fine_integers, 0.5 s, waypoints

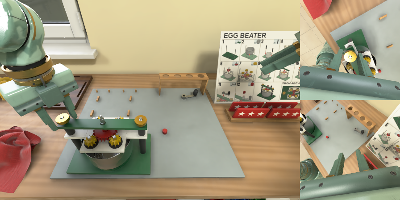R 540 -319 1092, 30 53 -79, 87 -50 0, 32. L 416 212 1017, 0 1 -100, 77 -64 -1, 38. Base. Head 0 42. Camera 193 0 1279, 74 0 -67, 0 -100 0
54003,-31920,109231,-23345,-13480,-7979,3172,41568,21206,101691,-28351,-13333,-49,3806,0,0,0,8,7319

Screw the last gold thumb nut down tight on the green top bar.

54018,-31918,109230,-23345,-13480,-7979,3172,41588,21232,101671,-28407,-13208,-42,1806,3,-2,0,10,7319
